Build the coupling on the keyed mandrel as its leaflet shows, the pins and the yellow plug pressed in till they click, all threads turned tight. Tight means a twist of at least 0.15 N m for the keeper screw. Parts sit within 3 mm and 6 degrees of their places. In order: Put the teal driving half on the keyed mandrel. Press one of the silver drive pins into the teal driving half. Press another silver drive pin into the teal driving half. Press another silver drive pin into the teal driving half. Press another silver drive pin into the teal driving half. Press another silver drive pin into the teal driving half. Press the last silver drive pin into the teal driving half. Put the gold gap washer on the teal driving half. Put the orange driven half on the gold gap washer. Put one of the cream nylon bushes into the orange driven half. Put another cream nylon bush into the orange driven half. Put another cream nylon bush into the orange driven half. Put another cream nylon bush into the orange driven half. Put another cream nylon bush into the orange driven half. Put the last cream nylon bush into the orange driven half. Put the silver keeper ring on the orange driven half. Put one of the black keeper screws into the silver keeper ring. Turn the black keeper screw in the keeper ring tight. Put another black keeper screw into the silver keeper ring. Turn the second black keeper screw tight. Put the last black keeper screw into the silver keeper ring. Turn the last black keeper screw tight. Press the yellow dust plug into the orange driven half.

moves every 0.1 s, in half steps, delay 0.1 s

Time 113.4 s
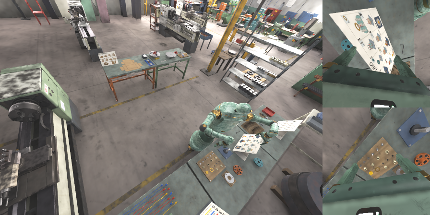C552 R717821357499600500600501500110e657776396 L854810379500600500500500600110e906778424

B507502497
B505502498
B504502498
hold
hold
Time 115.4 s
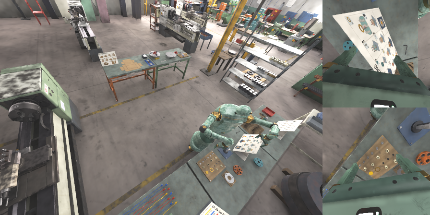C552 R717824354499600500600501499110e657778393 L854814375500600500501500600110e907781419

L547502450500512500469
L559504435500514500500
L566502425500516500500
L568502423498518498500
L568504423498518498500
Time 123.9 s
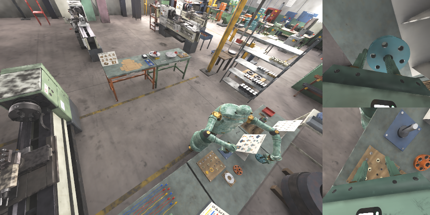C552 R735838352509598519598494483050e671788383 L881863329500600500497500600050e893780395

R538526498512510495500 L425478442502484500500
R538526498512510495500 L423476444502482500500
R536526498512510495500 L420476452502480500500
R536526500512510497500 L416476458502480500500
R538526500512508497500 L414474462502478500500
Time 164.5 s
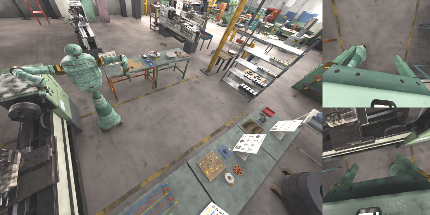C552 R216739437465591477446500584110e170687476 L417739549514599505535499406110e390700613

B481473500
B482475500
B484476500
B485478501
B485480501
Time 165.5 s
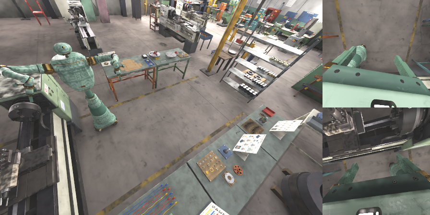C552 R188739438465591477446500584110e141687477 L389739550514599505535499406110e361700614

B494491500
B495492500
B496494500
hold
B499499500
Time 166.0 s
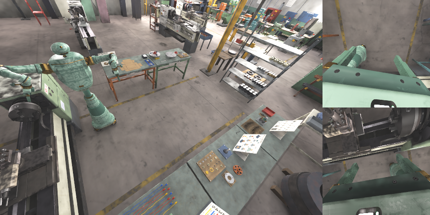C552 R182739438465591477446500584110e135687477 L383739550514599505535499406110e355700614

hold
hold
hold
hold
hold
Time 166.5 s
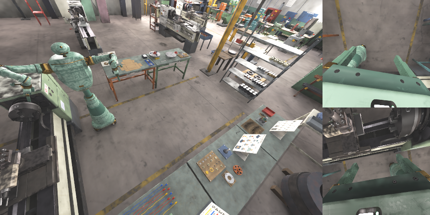C552 R183739439465591477446500584110e135687477 L384739550514599505535499406110e354700614

B498500500
B495500500
B492500500
B489500500
B485500500
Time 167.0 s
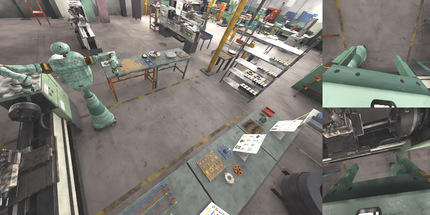C552 R181739440464591477446500584110e134687479 L382739552513599505535500406110e353700616

B481500500
B478500500
B474500500
B471500500
B468500500
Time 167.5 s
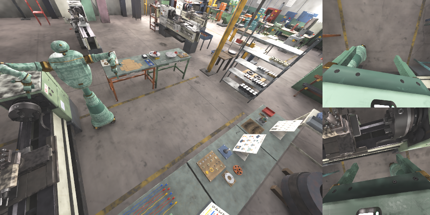C552 R175739450464591477446500584110e128687488 L376739562514599505535500406110e348700625

B465500500
B461501500
B458501500
B455500500
B452500500
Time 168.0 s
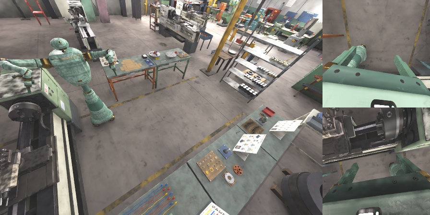C552 R164739468464591477446500584110e117687504 L365739579514599505535500406110e337700642

B449500500
B447500500
B445500500
B442500500
B439501500
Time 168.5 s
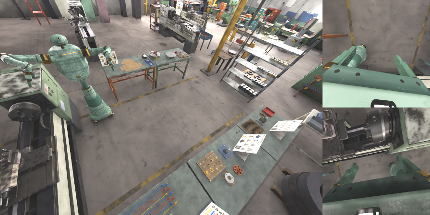C552 R149739492464591477446500584110e102687528 L350739603514599505535500406110e322700665

B438501500
B435500500
B433500500
B432500500
B431500500
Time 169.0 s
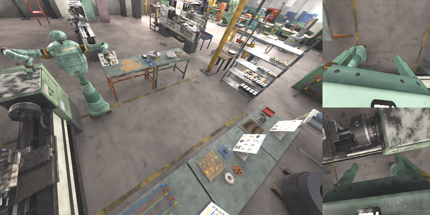C552 R130739521464591477446500584110e084687557 L331739633514599505535500406110e304700694

B429500500
B427501500
B426501500
B425500500
B425500500
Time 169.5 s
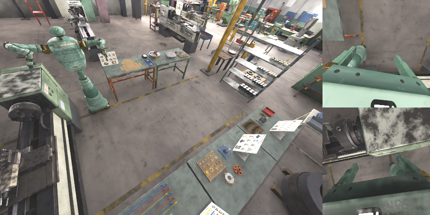C552 R109739554464591477446500584110e063687590 L310739666514599505535499406110e283700727

B423500500
B423500500
B423501500
B423501500
B423500500
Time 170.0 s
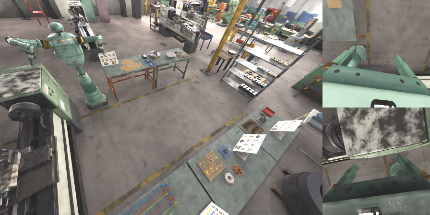C552 R086739589465591477446500584110e041687624 L288739701514599505535499406110e261700762

B423500500
B424501500
B424501500
B424500500
B425500500
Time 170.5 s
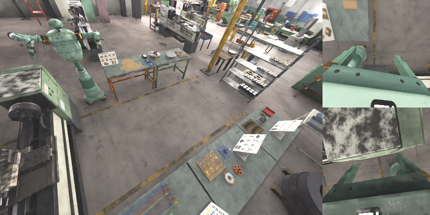C552 R064739624465591477446500584110e019687659 L265739736514599505535499406110e239700797

B427500500
B428500500
B429500500
B430501500
B432501500
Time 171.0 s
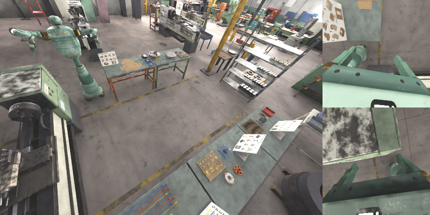C552 R043739657465591477446500584110e000687693 L244739769514599505535499406110e217700830

B434500500
B436500500
B438500500
B440500500
B442500500
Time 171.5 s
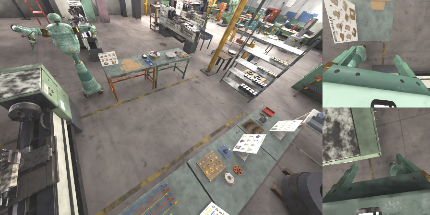C552 R024739687465591477446500584110e000687723 L225739798514599505535499406110e198700860

B445501500
B448501500
B450500500
B453500500
B456500500
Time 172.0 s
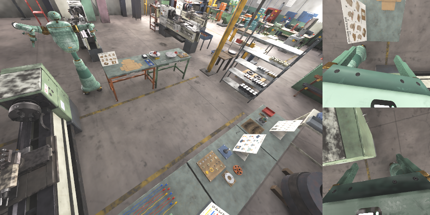C552 R008739713465591477446500584110e000687752 L209739825514599504535499406110e180700889

B459500500
B462500500
B465500500
B468500500
B472500500
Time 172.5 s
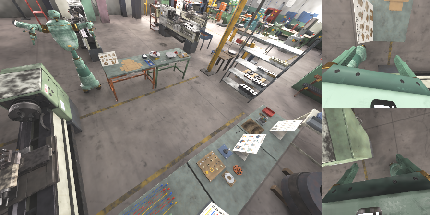C552 R000739729465591477446500584110e000687766 L199739840514599504535499406110e171700903

B475500500
B479500500
B482500500
B486500500
B489500500
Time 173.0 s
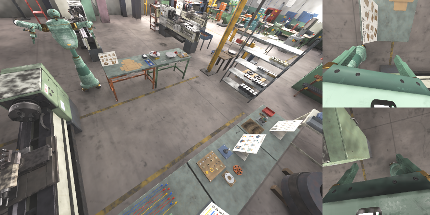C552 R000739739465591477446500584110e000687776 L192739850514599504535499406110e164700914

B493500500
B496500500
hold
B500498500
B500496500
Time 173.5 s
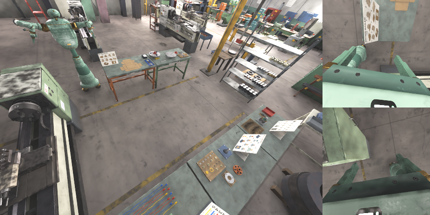C552 R000739741465591477446500584110e000687779 L191739852514599504535499406110e162700917

B500493500
B500491500
B500488500
B499486500
B499484500
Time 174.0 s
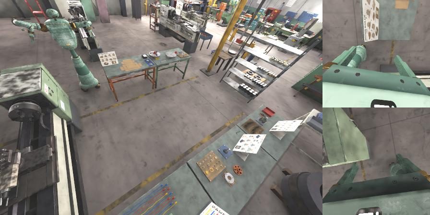C552 R000739738464591477446500584110e000687777 L187739850514599504535499406110e159700915

B500482500
B500480500
B499478500
B499475500
B499473499
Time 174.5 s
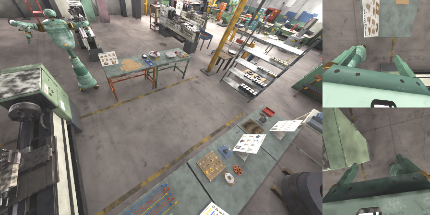C552 R000739733464591477446500584110e000687772 L178739844514599505535499406110e150700910

B498471499
B498469500
B499467500
B499466500
B499464500
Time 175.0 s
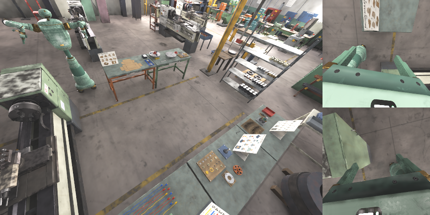C552 R000739725464591477446500584110e000687764 L163739836514599504535499406110e136700901

B498462499
B498460499
B498458500
B498457500
B498456499
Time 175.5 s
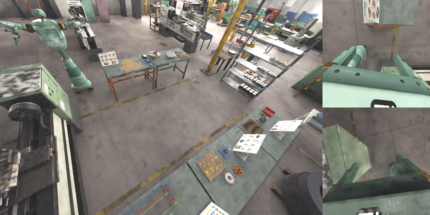C552 R000739713464591477446500584110e000687751 L143739824514599504535499406110e114700888

B499454499
B499453500
B498452500
B498451499
B498449499
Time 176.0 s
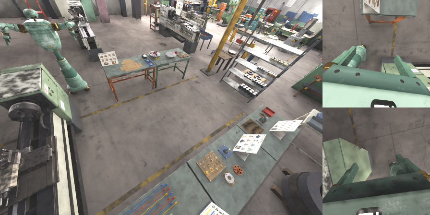C552 R000739701464591477446500584110e000687741 L123739812514599505535499406110e097700878

B498448500
B498447500
B497447499
B497446499
B498445500
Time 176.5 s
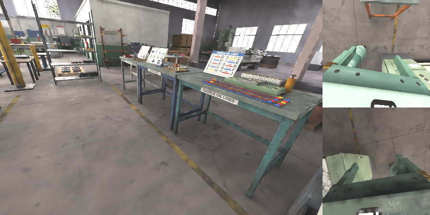C526 R195435000523591465416500445110e155384000 L082436123495599514593499536110e016397096

B498445500
B498445499
B498444499
B498443499
B498444500
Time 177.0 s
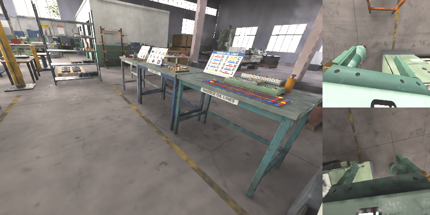C526 R210435000523591465416500445110e170384000 L098436098495599514593499536110e032397071

B497444500
B497443499
B498443499
B498444499
B498445499
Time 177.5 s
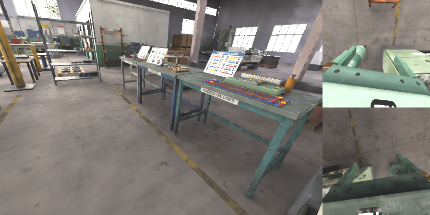C526 R226435000523591465416500446110e186384000 L114436071495599514593499536110e048397045

B498445500
B498445500
B497446499
B497446499
B498447500
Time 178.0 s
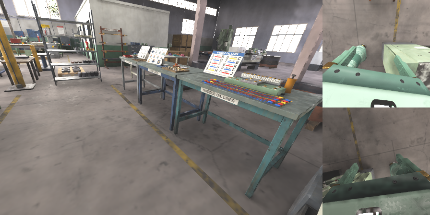C526 R241435000523591464416500446110e201384000 L129436046495599514594499535110e063397019

B498448500
B498449499
B498450499
B498451500
B498453500
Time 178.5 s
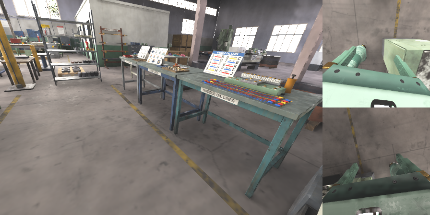C526 R256435000523591464416500446110e217384000 L145436019495599514594499535110e080397000

B498454499
B498455499
B499457500
B499458500
B498460500
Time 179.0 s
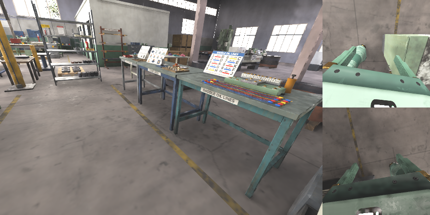C526 R267435000523591465416500446110e227384000 L156435000496599514594499535110e090397000

B498462499
B499463499
B499465500
B498467500
B498468500
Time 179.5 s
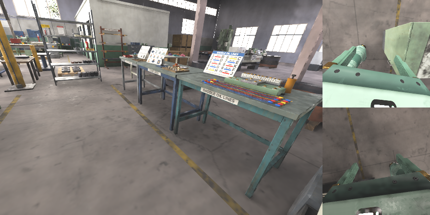C526 R277435000523591464416500446110e237384000 L166436000495599514594499535110e101397000

B499470500
B499473499
B499475499
B499477500
B499479500
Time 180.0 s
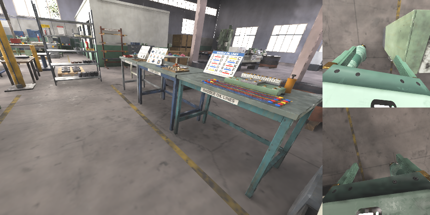C526 R284435000523591464416500446110e245384000 L174436000496599514594499535110e109397000

B499481500
B500484500
B500486500
B499488500
B499490500
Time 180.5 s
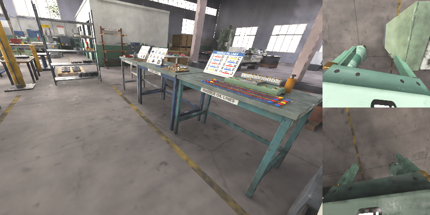C526 R289435000523591464416500446110e250384000 L179436000496599514594499535110e114397000

B500492500
B500495500
B500497500
hold
B500498501
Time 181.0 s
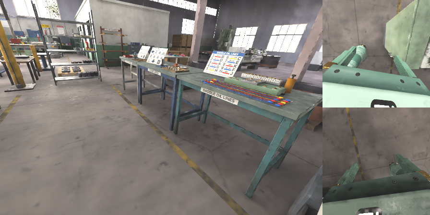C526 R291435000523591464416500446110e252384000 L180436000496599514594499535110e116397000

B500496504
B500493507
B500490508
B500487510
B501485513
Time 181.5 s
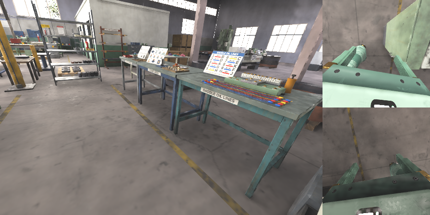C526 R293435000524591465417500445110e255384000 L179436000495599513593499537110e115397000

B501483515
B501480517
B501477520
B501475522
B501472523
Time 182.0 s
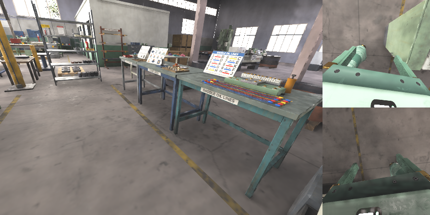C526 R302435000526591466421500439110e266384000 L175436000494599513590499543110e113397000

B501470525
B501468527
B501466529
B502464531
B502461533
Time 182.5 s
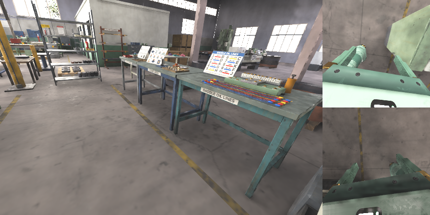C526 R316435000529591469427500432110e284384000 L170436000493599513586499552110e112397000

B502459534
B502458536
B502456538
B502455539
B503453540
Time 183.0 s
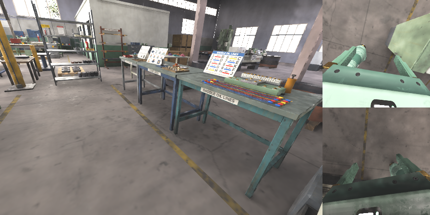C526 R334435000533591473437500422110e309384000 L166436000492599512578499563110e113397000

B503451541
B503449542
B503449543
B503448545
B503447546
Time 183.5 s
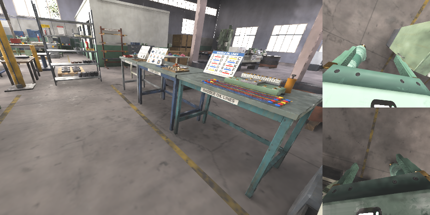C526 R355435000537591479450500413110e339384000 L164435000490599510567499574110e119397000

B503445547
B503444547
B503444547
B504444548
B504443549
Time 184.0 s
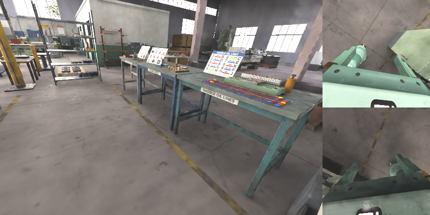C526 R376435000540591486466500406110e370384000 L165435000488599508553499585110e130397000

B503442549
B503442549
B504442549
B504442549
B504442549
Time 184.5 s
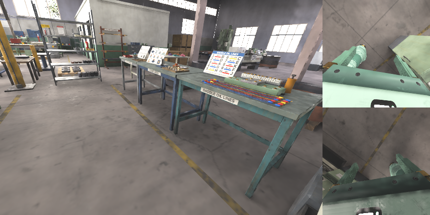C526 R395435000542591493484500401110e402384000 L171435000487599506536499593110e147397000

B503442549
B503443549
B504444548
B504444547
B503445547
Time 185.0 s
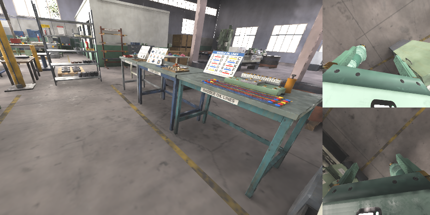C526 R411435000542591501502500400110e429384000 L181435000486599503519499598110e170397000

B503446546
B503446545
B503448545
B503449544
B503450542
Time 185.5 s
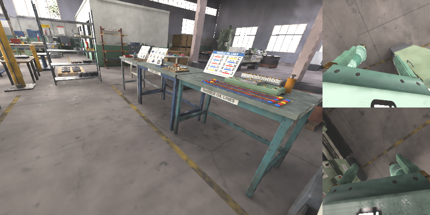C526 R422435000541591508519500402110e451384000 L194435000486599501502499600110e195397000

B503451541
B502453540
B502455539
B502456537
B502458535
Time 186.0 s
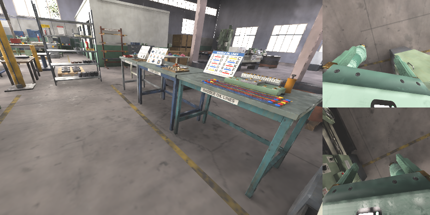C526 R430435000540591514534500406110e466384000 L209435000486599499486499599110e220397000

B502460534
B502462533
B502464531
B502466528
B501468527
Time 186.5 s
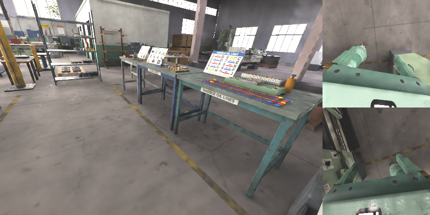C526 R433435000538591519545500411110e476384000 L222436000486599497474499597110e242397000

B501471525
B501473523
B501475521
B501477519
B501480517
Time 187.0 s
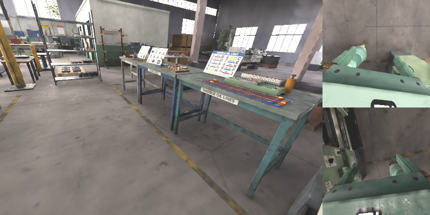C526 R434435000536591523553500415110e481384000 L232436000486599496466499594110e258397000

B501483515
B500485513
B500488510
B500491508
B500493506
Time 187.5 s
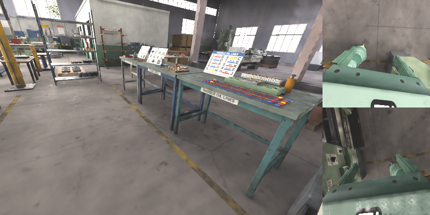C526 R435435000535591524557500418110e484384000 L238435000487599495461499592110e269397000

B500495504
hold
hold
hold
hold
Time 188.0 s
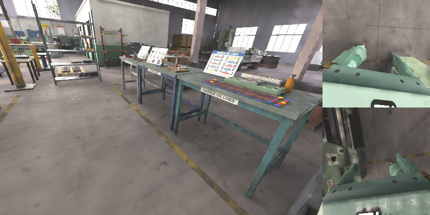C526 R435435000534591525558500418110e484384000 L239436000487599495461499592110e270397000

B500499500
B500497500
B500496500
B500494500
B500491500
